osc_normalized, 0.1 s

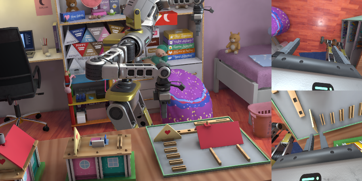R 270 -417 950, 0 0 -100, 30 -95 0, 20. L 363 420 1151, 0 0 -100, 0 -100 0, 110. Base. Camera 518 -1765 1608, -25 90 -36, 97 24 -6

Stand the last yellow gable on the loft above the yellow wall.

[0.019, 0.014, -0.044, 0.000, 0.005, 0.017, 0.64, 0.000, 0.000, 0.000, 0.000, 0.000, 0.000, -1.00, 0.000, 0.000, 0.000]
